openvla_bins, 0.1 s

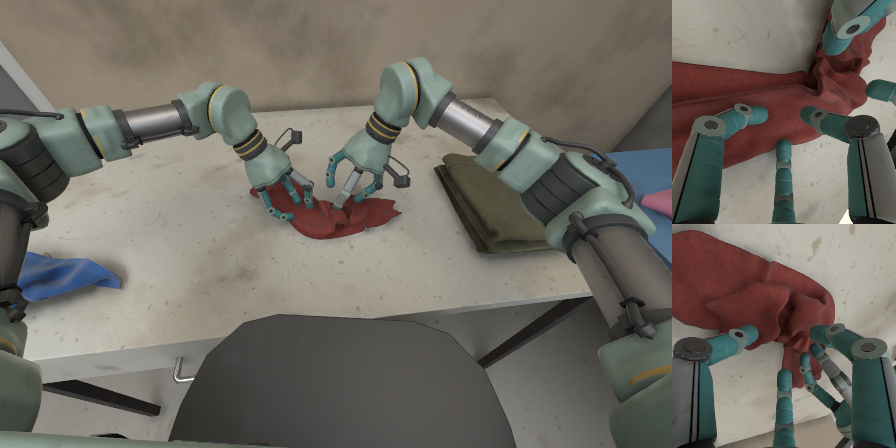R 16 -64 609, -41 65 64, -89 -14 -44, 60, tips 0 -38 146, 33 19 147, -33 20 147. L -84 -40 629, 46 65 61, 86 -14 -50, 39, tips 0 28 146, 24 -14 146, -24 -14 146. Base. Head 3 50. Camera 1261, 0 -64 -77

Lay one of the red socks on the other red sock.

128 130 131 128 128 128 108 128 128 128 128 128 128 128 128 128 128 128 128 128 128 128 72 128 128 128 128 128 128 128 128 128 128 128 128 128 128
